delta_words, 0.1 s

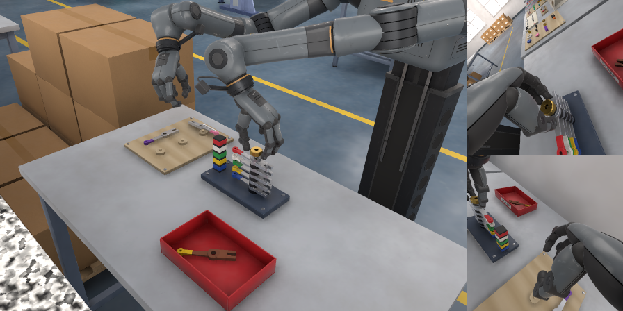R -131 458 962, 32 94 -6, -37 7 -93, 22, tips 17 20 107, 26 73 109, 6 44 75, -13 40 67. L 62 483 772, -1 100 0, -85 -1 53, 34, tips 17 -22 123, 26 -72 125, 6 -72 124, -13 -40 67. Base. Camera 619, 1 55 84, 100 -2 0

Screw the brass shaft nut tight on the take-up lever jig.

R right 0 open 1t500500500i500500500m500500500r500500500 L right 0 tipaway 0 close 1t500499500i500501500m500500500r500500500 B500500500
